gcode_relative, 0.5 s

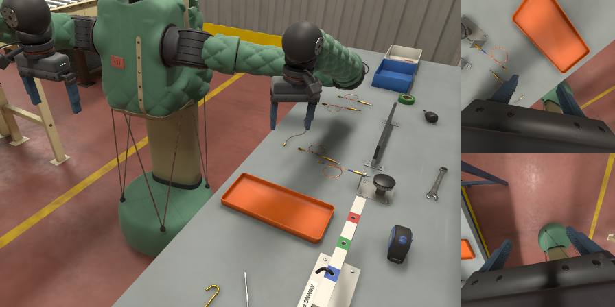R 629 127 246, 0 0 -100, 0 -100 0, 110. L 435 667 194, 0 0 -100, 36 -93 0, 77. Camera 1188 760 638, -77 -26 -59, -33 94 2

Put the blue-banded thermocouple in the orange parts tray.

T1 G91 G1 X0.0 Y0.2 Z0.0
T2 G91 G1 X-22.4 Y70.9 Z-26.1 A0.4 B0.4 C20.4 S60.0
